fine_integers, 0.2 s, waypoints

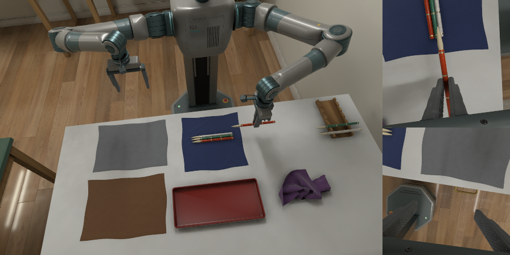R 363 -376 1073, 0 0 -100, 0 -100 0, 128. L 569 184 945, 0 0 -100, -100 1 0, 11. Base. Camera 1136 -134 1934, -51 1 -86, 11 99 -6
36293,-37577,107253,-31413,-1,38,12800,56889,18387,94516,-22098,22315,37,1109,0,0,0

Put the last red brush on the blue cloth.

36287,-37555,107247,-31410,-2,19,12800,57009,8844,93994,-22195,22237,-38,808,-42,29,-2
